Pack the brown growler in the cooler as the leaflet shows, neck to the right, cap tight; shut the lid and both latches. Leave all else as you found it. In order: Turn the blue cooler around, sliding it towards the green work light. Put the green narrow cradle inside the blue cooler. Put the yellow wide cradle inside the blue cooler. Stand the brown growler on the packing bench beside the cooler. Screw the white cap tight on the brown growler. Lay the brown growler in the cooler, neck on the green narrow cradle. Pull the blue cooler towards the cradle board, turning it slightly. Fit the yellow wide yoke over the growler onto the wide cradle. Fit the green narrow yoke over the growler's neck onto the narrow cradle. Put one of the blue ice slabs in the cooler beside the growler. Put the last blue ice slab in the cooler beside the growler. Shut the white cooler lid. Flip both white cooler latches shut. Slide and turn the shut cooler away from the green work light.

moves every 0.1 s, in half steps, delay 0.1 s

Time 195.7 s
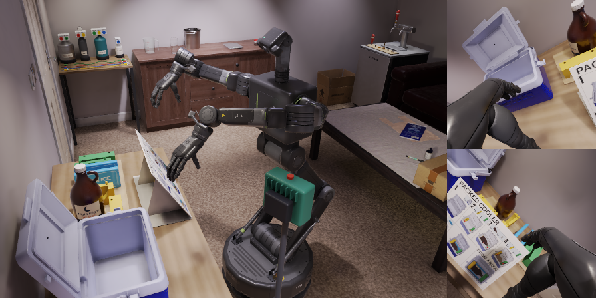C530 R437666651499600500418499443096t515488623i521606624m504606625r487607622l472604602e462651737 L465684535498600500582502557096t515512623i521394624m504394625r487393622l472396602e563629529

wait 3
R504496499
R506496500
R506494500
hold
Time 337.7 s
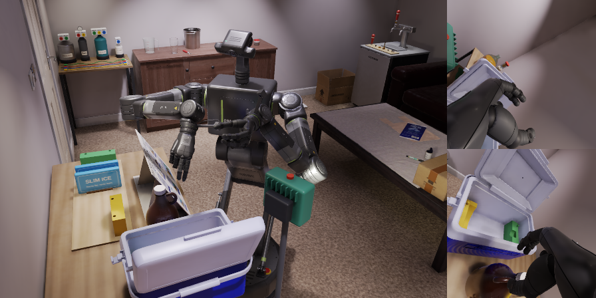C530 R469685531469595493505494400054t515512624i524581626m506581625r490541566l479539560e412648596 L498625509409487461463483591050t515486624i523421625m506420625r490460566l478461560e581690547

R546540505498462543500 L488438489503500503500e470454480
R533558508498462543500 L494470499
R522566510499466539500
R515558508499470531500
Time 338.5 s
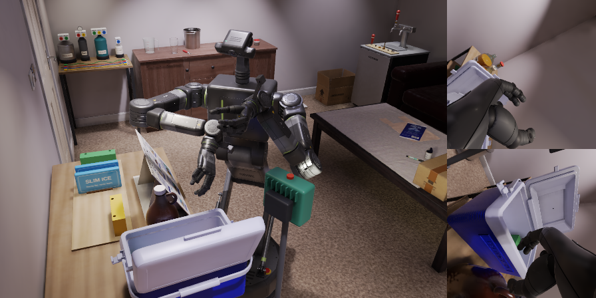C530 R476700532442578477537500407054t515512624i524581626m506581625r490541566l479539560e420651590 L496620508409487460463482591050t515486624i523421625m506420625r490460566l478461560e577684544

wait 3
R495498503
L499498504
hold
hold
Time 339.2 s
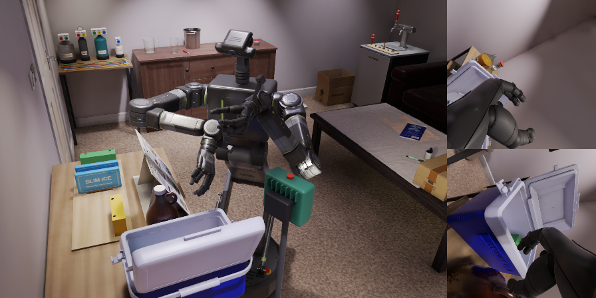C530 R475700532442579477536500407054t515512624i524581626m506581625r490541566l479539560e419651590 L496620508409487460463482591050t515486624i523421625m506420625r490460566l478461560e577684544

hold
hold
L499494504496502499500
L495484503490502498500
L493472504483500494500
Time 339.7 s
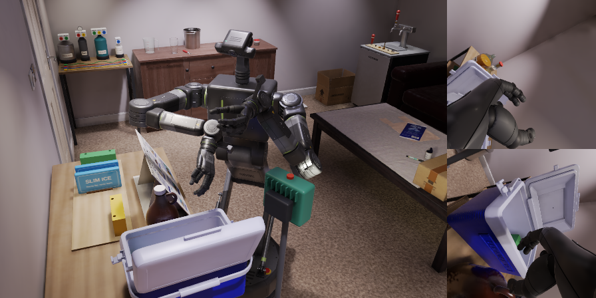C530 R475700532442579477536500407054t515512624i524581626m506581625r490541566l479539560e419651590 L496619508409486462464485592050t515486624i523421625m506420625r490460566l478461560e577684544

L487460509473500491500
L484450513462500488500
L481440518452500484500
L480432524445498480500
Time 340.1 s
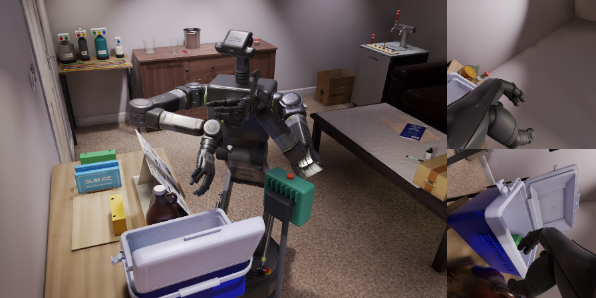C530 R475700532442579477536500407054t515512624i524581626m506581625r490541566l479539560e419651590 L493609510408485465463511592050t515486624i523421625m506420625r490460566l478461560e577679543

L476424531435496478500e500470492
L472422538428494474500e502468492
L469422548419492469500e504464493
L467424558412488466500e506458493
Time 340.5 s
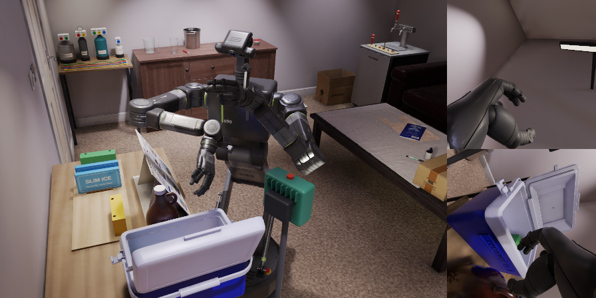C530 R475700532442579477536500407054t515512624i524581626m506581625r490541566l479539560e419651590 L487594517406486469467560573050t515486624i523421625m506420625r490460566l478461560e578672541

L463432565404482464500
L459442572398480462500
L454456575392476461500
L454472575388474460500e504452499
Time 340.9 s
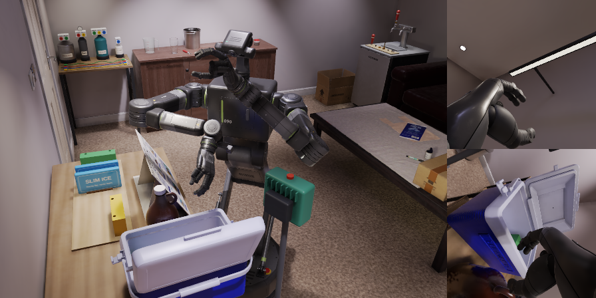C530 R475700532442579477536500407054t515512624i524581626m506581625r490541566l479539560e419651590 L479582531408488464484598510050t515486624i523421625m506420625r490460566l478461560e580661540

L451490572385472459500
L453508565380472460500
L456524553380472460500
L459540539379472457500
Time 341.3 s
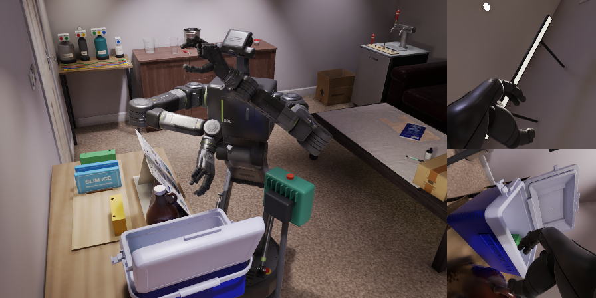C530 R475700532442579478536500407054t515512624i524581626m506581625r490541566l479539560e419651590 L468584544412480457521565427050t515486624i523421625m506420625r490460566l478461560e581651540

L465550524379474457500
L473560508381478456500e512444511
L484566490386480453500e513442514
L496566474392484452500e517448515
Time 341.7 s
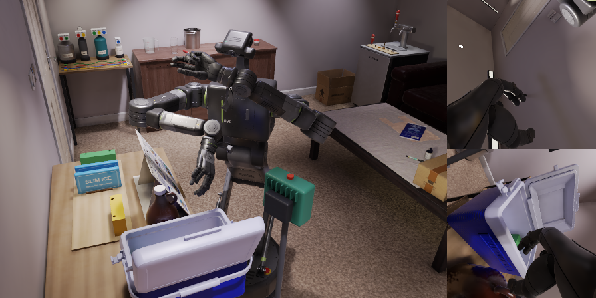C530 R475700532442579478536500407054t515512624i524581626m506581625r490541566l479539560e419652590 L463595545412474461542491410050t515486624i523421625m506420625r490460566l478461560e584640543

L510564461401488452500e513454514
L520562451407490450500
L530554446416492450500
L537546443426494451500
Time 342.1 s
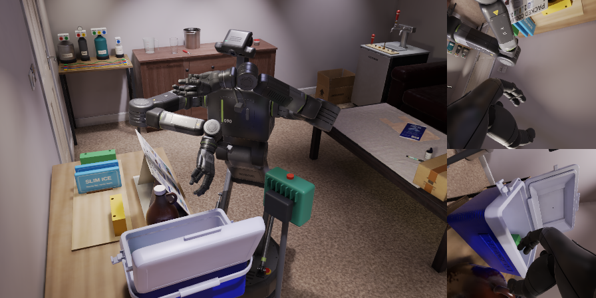C530 R475700532442579478536500407054t515512624i524581626m506581625r490541566l479539560e419651590 L467608535406482470533426442050t515486624i523421625m506420625r490460566l478461560e587631546

L545538443436496451500
L548530446445496455500
L548522450454496460500
L543516459464496464500
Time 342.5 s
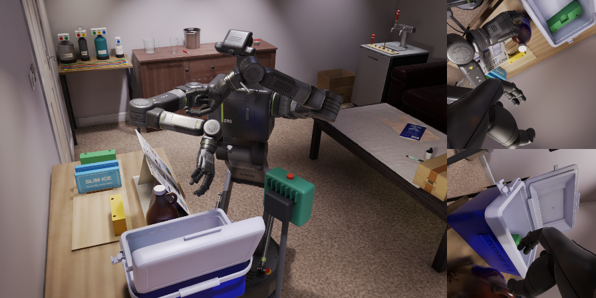C530 R475700532442579477536500407054t515512624i524581626m506581625r490541566l479539560e419651590 L477616522404502472504402481050t515486624i523421625m506420625r490460566l478461560e589624549

L539512467471496468500
L533508475478498474500
L525504483486498482500
L515500491492498490500
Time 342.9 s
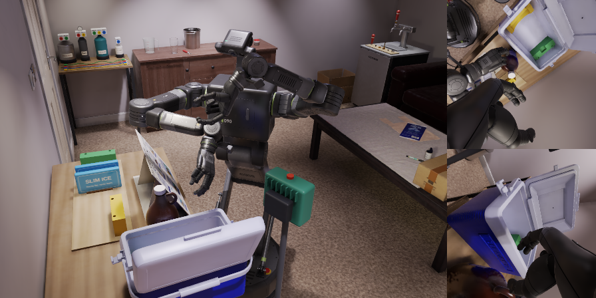C530 R475700532442579477536500407054t515512624i524581626m506581625r490541566l479539560e419651590 L484618517406513469487401495050t515486624i523421625m506420625r490460566l478461560e590621551

hold
hold
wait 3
L499498506
hold
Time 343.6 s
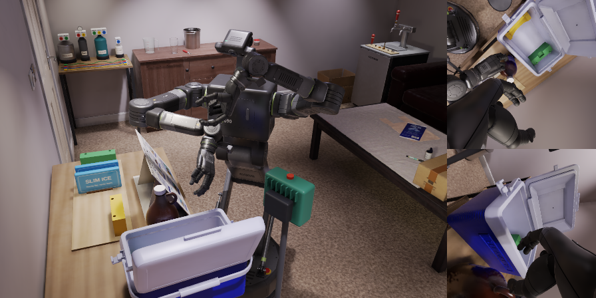C530 R475700532442579477536500407054t515512624i524581626m506581625r490541566l479539560e419651590 L484619517406514469487401495050t515486624i523421625m506420625r490460566l478461560e590620551

hold
hold
Rt500486500i498492500m498512500r500499504l501499504
Rt502486501i499492501r500501507l500501506
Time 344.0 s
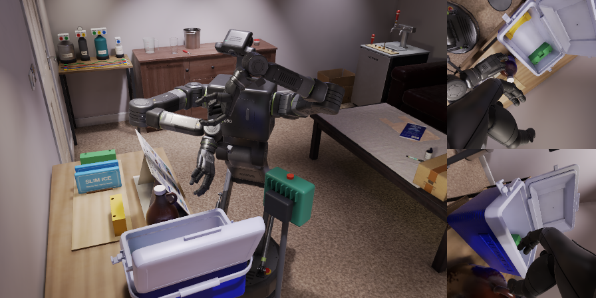C530 R475700532442579477536500407057t515509624i523579626m506584625r490540567l479539560e419651590 L484619517406514469487401496050t515486624i523421625m506420625r490460566l478461560e590620551

Rt502483500i500487498r499501507l499501506
Rt501484498i500487498r498502507l499501506
Rt500483496i499487497r498502507l499502506
Rt499485494i499487496r499503507l499502506
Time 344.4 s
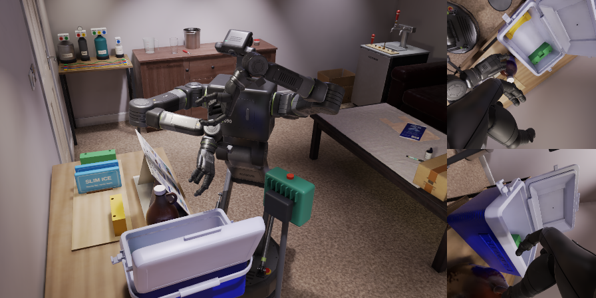C530 R475700532442579477536500407078t516484622i522561623m504593625r488542578l478540570e419651590 L484619517406514469487401495050t515486624i523421625m506420625r490460566l478461560e590620551

Ri499488495r500503507l499503506
Ri499488495r500504507l499503506
Ri499489494r500504507l499504506
Rt500499500i499489493r500505507l500504506
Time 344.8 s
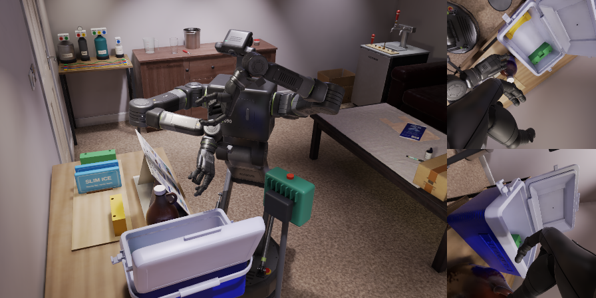C530 R475700532442579477536500407077t516478619i521548617m504593625r488546585l476544577e419651590 L484619517406514469487401495050t515486624i523421625m506420625r490460566l478461560e590620551

Rt500500501i499489493r500506507l500505506
Ri498491493r500506507l500505505
Rt500499500i498494494r499507506l499504505
Ri500496495r500507506l500503504 Lt504498501i500496500m500500501
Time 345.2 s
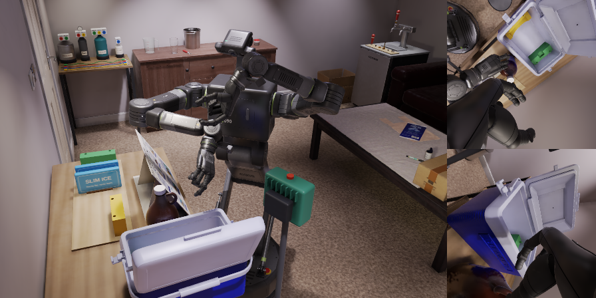C530 R475700532442579477536500407070t516479620i519536608m504593625r488554594l476550584e419651590 L484619517406514469487401495050t515486624i523421625m506420625r490460566l478461560e590620551

Rt500498499i500498496r500508506l501501503 Lt530483498i501480498m500490502r500501505l501500501
Ri500498496r500508505l501501503 Lt550460486i502460491m500468502r498491534l500500514
Ri500499496r500509505l501501503 Lt548440468i503446476m499439486r494449554l493477541
Ri500499496r500508504l500501503 Lt519432456i502458475m498440476r493405531l482436537
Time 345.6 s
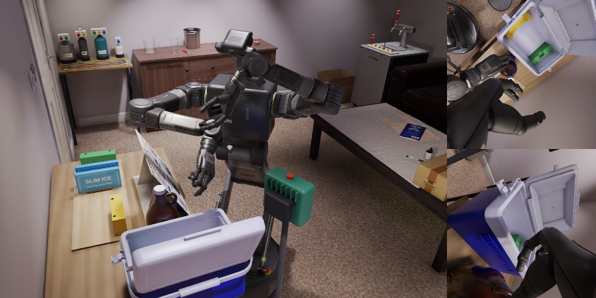C530 R475700532442579477536500407071t516477619i519533602m504593625r488565602l477552589e419651590 L484619517406514469487401495052t571439605i526372611m506373622r486434615l477453591e590620551

Ri500499496r500506504l500501503 Lt489445462i501477482r493411501l482422513
Ri500499496r500504503l500502503 Lt487471478i500491491r499449482l486439485
Ri500499496r500503503l500502503 Lt488488492m500496495r500484489l496473483
Ri500499496r500502503l500502503 Lt495496498r501492493l500491492
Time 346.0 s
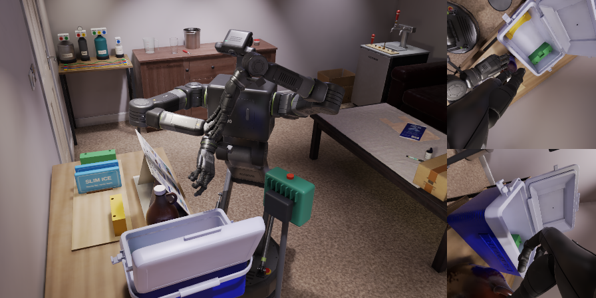C530 R475700532442579477536500407070t516477619i519532598m504593625r488570606l477553592e419651590 L484619517406514469487401495030t560398575i527357598m504348604r482362604l459380588e590620551

R492498500500502500500r500502503l500501503 Lr500493494l501497497
R481498495500504500500r500502503l500502503 Lm500499499r500495495
R466498489500506500500r500503503l501502503
R454498486500508500500r500503503l501502503
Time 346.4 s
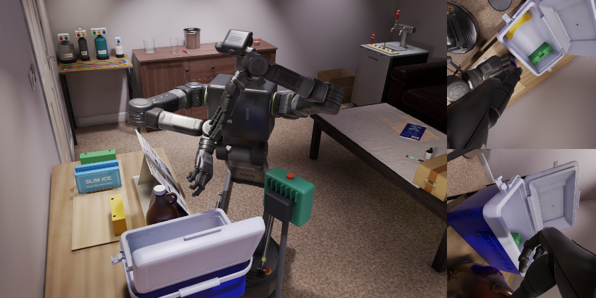C530 R471700530442579479534500406070t516477619i519531595m504593625r488574610l477556596e418651591 L484619517406514469487401495029t556396575i526357597m504346602r483356599l460377585e590620551

R450502485500510500500r500503503l500502503 Lr500501500
R454506486500508500500r500503503l500502503e480502516
R458514487500506500500r500503503l500503503e480506516 Lr500501500
R465522491r500503502l500503502e482512514 Lr500496495
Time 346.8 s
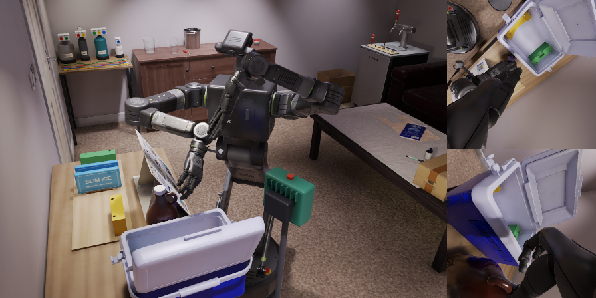C530 R461702527441579483528500404070t516477619i519531595m504593625r488578615l477559601e413652594 L484619517406514469487401495029t556396575i526357597m504346602r483360604l460377585e590621551

R468530494r500503502l500503502e484514515
R472534495r500504502l500503502
R471536493r500503502l500503502
R473538493r500503502l500503502 Lr499497496
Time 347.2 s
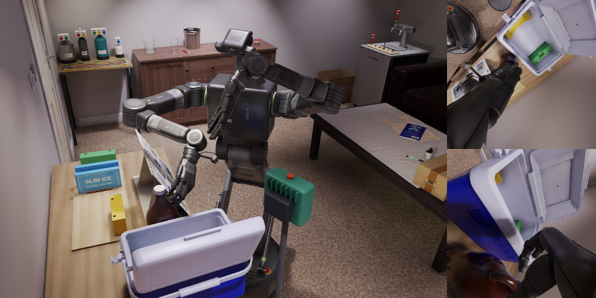C530 R455710525441579483528501404070t516477619i519531595m504593625r488582617l477563603e410655597 L484619517406514469487401496029t556396575i526357597m504346602r483358601l460377585e590620551

R475532494498500500500r500503502l500503502
R478526497r500504502l500503502 L500496502r500501500
R486516499r500504502l500503502 Lr500497496
R494506500r500504502l500503502
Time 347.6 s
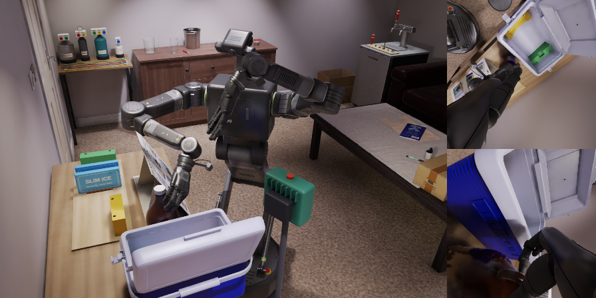C530 R451715524441579482528500404070t516477619i519531595m504593625r488587620l477567606e408659599 L483618517406514469487401495029t556396575i526357597m504346602r483359603l460377585e590620551

Rr500504501l500503502
R501498502r500504501l499504501
Rr500504501l499504501
Rr500503501l499504501
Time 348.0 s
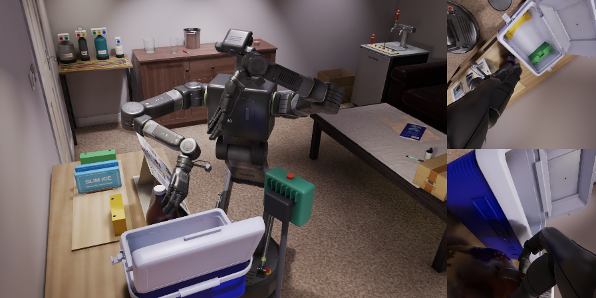C530 R451715524441579482528500404070t516477619i519531595m504593625r488592621l476571607e408659599 L484618517406514469487401495029t556396575i526357597m504346602r483358601l460377585e590620551

Rl500503501
Rl500503501
Rl500503501
Rl500503501
Rl500504501
R501498502l499504500
Rl499505500
Rl499505500
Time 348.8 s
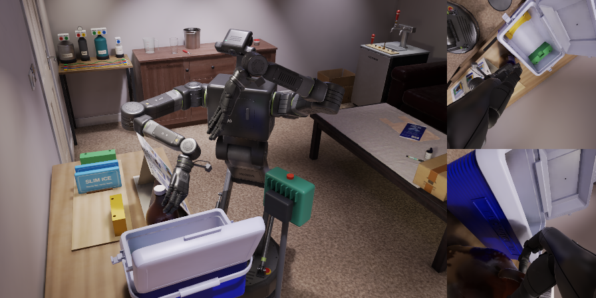C530 R451715524441579482528500404070t516477619i519531595m504593625r487594622l475582609e408659599 L484618517406514469487401495029t556396575i526357597m504346602r483358601l460377585e590620551

R496504501
R491508504l499503500
R489508512l499504499
R491504518l499504499
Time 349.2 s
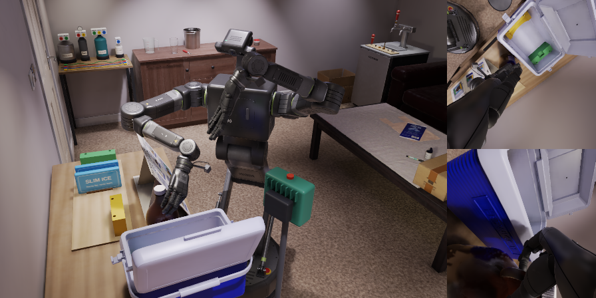C530 R450716525441579482528500404070t516477619i519531595m504593625r487594622l474586609e407660600 L484618517406514469487401495029t556396575i526357597m504346602r483358601l460377585e590620551

R492502523
R492500523
R494498523l500501500
R494496523
